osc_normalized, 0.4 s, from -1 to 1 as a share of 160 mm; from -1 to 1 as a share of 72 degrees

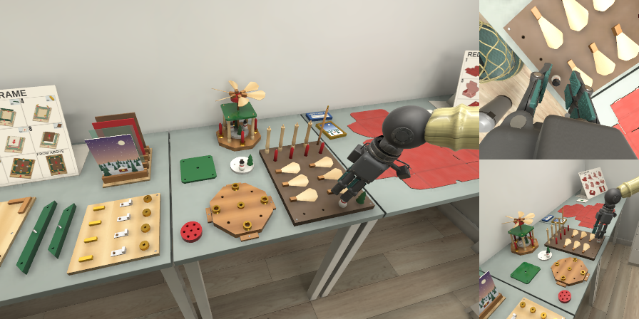R 613 -201 92, 13 22 -97, 87 -50 1, 37. Camera 133 14 574, 74 13 -66, 17 -99 0

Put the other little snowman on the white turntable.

[0.002, 0.008, -0.095, 0.003, 0.004, -0.007, 0.34]
